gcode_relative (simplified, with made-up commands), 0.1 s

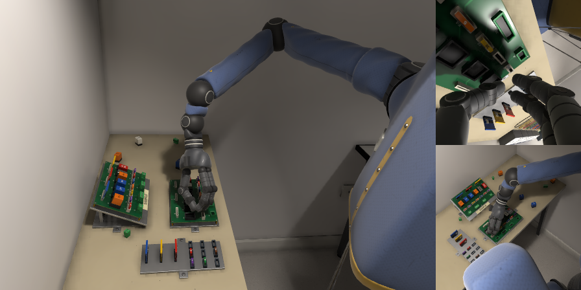R 605 -62 70, -30 49 -82, -90 13 41, 9, tips 0 -17 176, 15 15 178, -15 15 178. Base. Camera 312 745 748, 25 -84 -47, -94 -32 7

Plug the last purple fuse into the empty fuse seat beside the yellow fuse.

G91 G1 X-7.5 Y25.0 Z-0.9 A1.0 B-1.6 C0.1 S9.2
